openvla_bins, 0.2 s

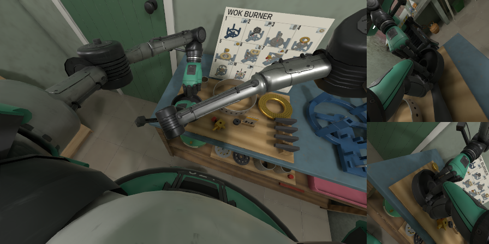R 10 -10 504, 24 43 87, 8 -90 42, 0, tips 15 41 124, 23 55 126, 6 55 125, -9 41 58, -21 41 52. L 31 -129 570, 13 54 83, 23 -83 50, 0, tips 15 -40 124, 24 -54 125, 7 -54 126, -10 -40 57, -21 -40 52. Base. Head 14 57. Camera 512, -2 -46 -89

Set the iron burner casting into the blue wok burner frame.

129 125 122 128 127 126 0 128 128 128 128 128 128 128 128 128 127 129 127 128 128 128 128 125 123 128 127 127 0 128 128 128 128 128 128 128 128 128 128 127 127 128 127 127 128 128 128 128 128
